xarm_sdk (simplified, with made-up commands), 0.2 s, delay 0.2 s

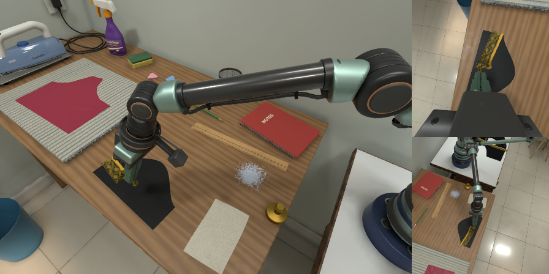R 576 303 877, 29 15 -95, 12 -99 -12, 2. Camera 287 435 1304, 38 -56 -73, -82 -58 2
arm.set_servo_cartesian([576.1, 303.1, 876.5, -172.6, -17.6, 4.6])
arm.set_gripper_position(19)

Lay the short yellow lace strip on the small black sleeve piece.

arm.set_servo_cartesian([523.3, 308.8, 829.6, -177.5, -4.2, -2.4])
arm.set_gripper_position(31)
